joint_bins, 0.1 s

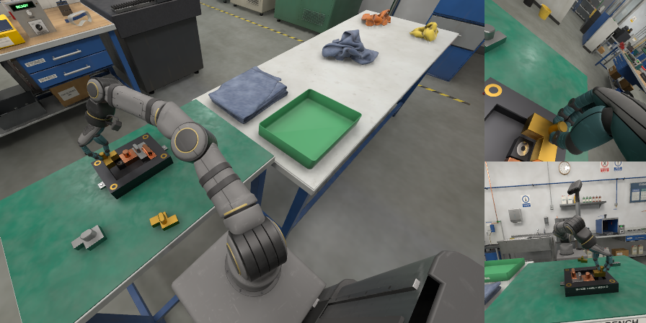R joints 18 68 66 40 -26 75 -58, 614 131 85, -6 0 -100, 27 96 -2, 8, tips 14 28 104, 21 48 105, 6 47 106. Torso joints 483. Base. Camera -5 107 598, 44 -43 -79, -70 -71 0

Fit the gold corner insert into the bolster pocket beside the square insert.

128 128 128 129 128 127 128 0 128 128 128 128 128 128 128 128 128 128 128 128 128
